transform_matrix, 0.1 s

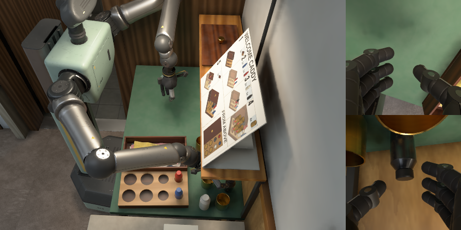R 739 -293 910, 73 8 -68, -10 99 1, 48, tips 0 -33 145, 23 32 147, 0 33 146, -23 33 146. L 414 65 972, 0 0 -100, 50 -87 0, 26, tips 0 22 145, 23 -21 147, 0 -21 147, -23 -21 146. Base. Camera 632 -901 2065, -13 61 -78, 98 20 0
right matrix: -0.680 -0.102 0.726 0.739 -0.063 0.995 0.082 -0.293 -0.731 0.010 -0.683 0.910; gripper: 0.048; thumb: 0.000 -0.033 0.145; index: 0.023 0.032 0.147; middle: 0.000 0.033 0.146; ring: -0.023 0.033 0.146
left matrix: 0.868 0.497 0.000 0.414 0.497 -0.868 -0.002 0.065 -0.001 0.002 -1.000 0.972; gripper: 0.026; thumb: 0.000 0.022 0.145; index: 0.023 -0.021 0.147; middle: 0.000 -0.021 0.147; ring: -0.023 -0.021 0.146
base: 0.000 0.000 0.000

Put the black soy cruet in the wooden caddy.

right matrix: -0.681 -0.094 0.726 0.746 -0.056 0.996 0.076 -0.292 -0.730 0.011 -0.683 0.902; thumb: 0.000 -0.034 0.145; index: 0.023 0.032 0.146; middle: 0.000 0.032 0.146; ring: -0.023 0.032 0.147
left matrix: 0.868 0.497 0.000 0.414 0.497 -0.868 -0.003 0.066 -0.002 0.003 -1.000 0.972; thumb: 0.000 0.023 0.145
